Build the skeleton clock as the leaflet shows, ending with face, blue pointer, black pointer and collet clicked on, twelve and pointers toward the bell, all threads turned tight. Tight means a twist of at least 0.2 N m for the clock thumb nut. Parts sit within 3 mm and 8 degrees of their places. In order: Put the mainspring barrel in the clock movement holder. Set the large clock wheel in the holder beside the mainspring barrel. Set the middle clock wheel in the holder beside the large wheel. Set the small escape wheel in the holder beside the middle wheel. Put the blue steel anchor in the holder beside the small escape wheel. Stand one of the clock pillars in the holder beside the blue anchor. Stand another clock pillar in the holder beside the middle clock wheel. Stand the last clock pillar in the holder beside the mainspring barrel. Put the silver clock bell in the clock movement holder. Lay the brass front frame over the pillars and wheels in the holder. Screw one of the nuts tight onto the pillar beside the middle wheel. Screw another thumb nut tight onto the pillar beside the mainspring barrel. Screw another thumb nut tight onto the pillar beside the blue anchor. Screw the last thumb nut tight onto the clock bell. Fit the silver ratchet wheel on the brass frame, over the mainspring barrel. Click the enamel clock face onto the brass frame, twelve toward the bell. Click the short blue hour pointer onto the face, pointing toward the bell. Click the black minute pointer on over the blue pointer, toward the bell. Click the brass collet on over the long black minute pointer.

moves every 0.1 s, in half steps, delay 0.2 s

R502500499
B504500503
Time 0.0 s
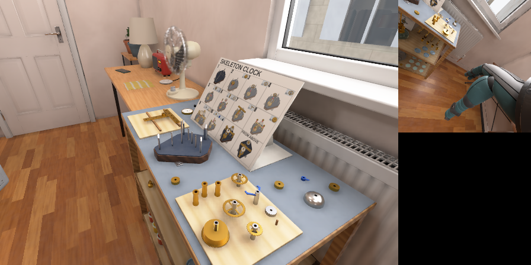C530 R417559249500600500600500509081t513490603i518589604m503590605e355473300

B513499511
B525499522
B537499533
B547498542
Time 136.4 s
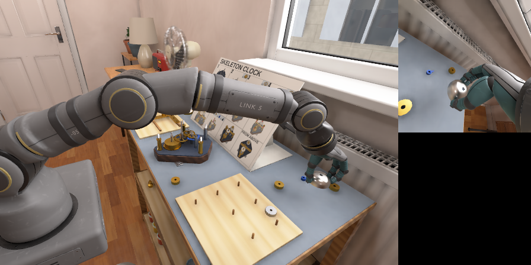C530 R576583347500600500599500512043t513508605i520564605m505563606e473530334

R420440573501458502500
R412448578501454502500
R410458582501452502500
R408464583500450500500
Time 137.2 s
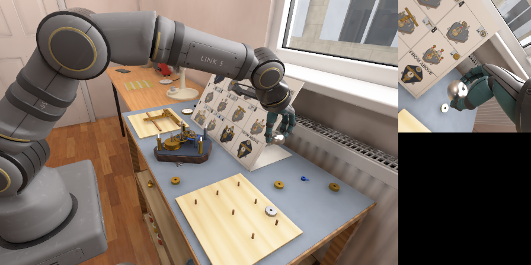C530 R551567370501600500583499556043t513508605i520564605m505563606e457508333

R409486585501450502500
R411490584501452502500
R410492582501452502500
R410496582500452500500
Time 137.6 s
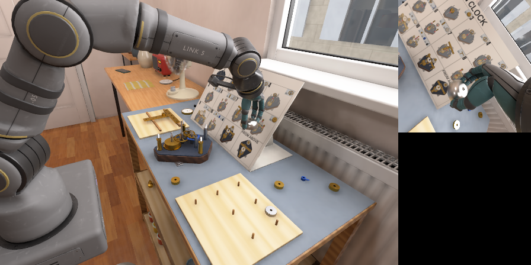C530 R536564384500600500564500577043t513508605i520564605m505563606e451503332

R410502582500452500500
R411508581501452502500
R415518579501452502500
R422530572501456502500
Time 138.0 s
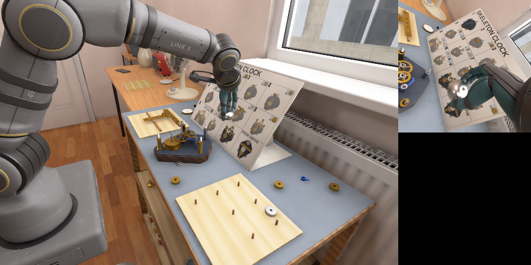C530 R521564398501600500541500591043t513508605i520564605m505563606e447501333

R440546556500466500500
R459558537500478500500
R478562518
R491558508501494502500
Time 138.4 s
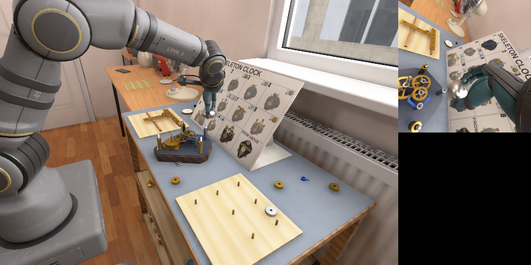C530 R509569409500600500519500598043t513508605i520564605m505563606e448501335

R497546502
R500534500
R502522499
R502514499
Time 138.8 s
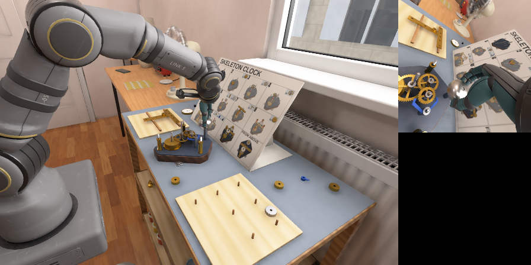C530 R507579411500600500515500599043t513508605i520564605m505563606e451504336

R501508497
hold
hold
R500500500
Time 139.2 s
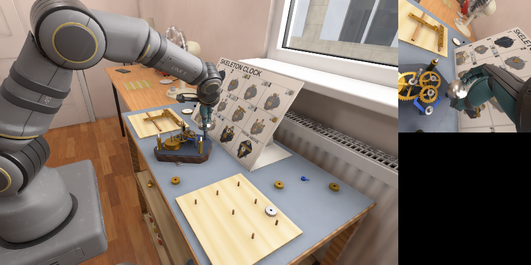C530 R507581411500600500515500599043t513508605i520564605m505563606e452505336

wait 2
R504502502
R506504506
R506506506
R502506503
R501506502
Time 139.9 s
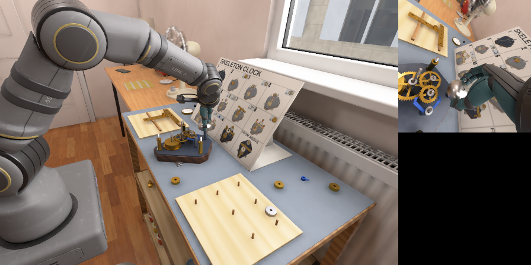C530 R507582411500600500515500599043t513508605i520564605m505563606e452505336

R500504500
R500504500
R500504500
hold
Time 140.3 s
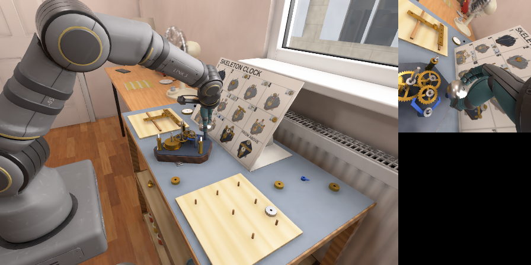C530 R507583412500600500515500599043t513508605i520564605m505563606e453506337

R502502499
hold
hold
R500500500
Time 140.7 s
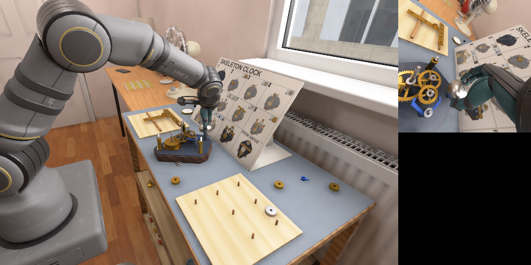C530 R507584412500600500515500599043t513508605i520564605m505563606e453506337

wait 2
R499502498
R501506497
R501510497
R502514499
R500514500
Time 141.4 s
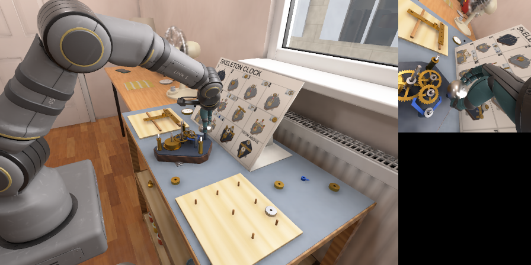C530 R507584412500600500515500599043t513508605i520564605m505563606e454506337

R500514500
R500510500
hold
hold
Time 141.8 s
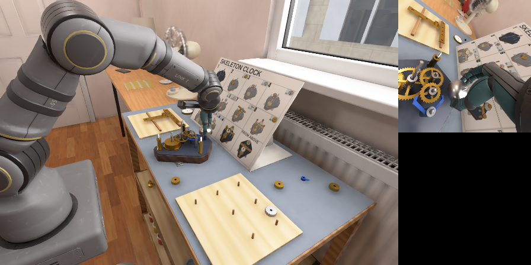C530 R507587412500600500515500599043t513508605i520564605m505563606e455507337

hold
Rt501505500i499498500
Rt500502500i500499500m500499500
Rt500499500i500501500m500501500
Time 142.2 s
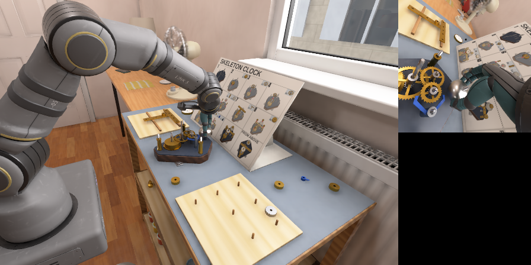C530 R507588412500600500515500599043t513508605i520564605m505563606e455507337

Rt500499500i500501500m500502500
Rt500498500i500502500m500502500
Rt500497500i500503500m500503500
Rt500494500i500507500m500507500
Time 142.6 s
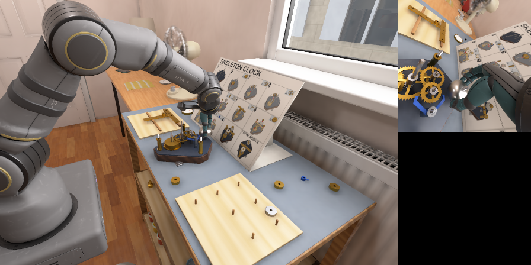C530 R507587412500600500515500599046t513507605i520566605m505565606e455507337

Rt500493500i500510500m500511500
Rt500497500
Rm500506499
Rt500501500
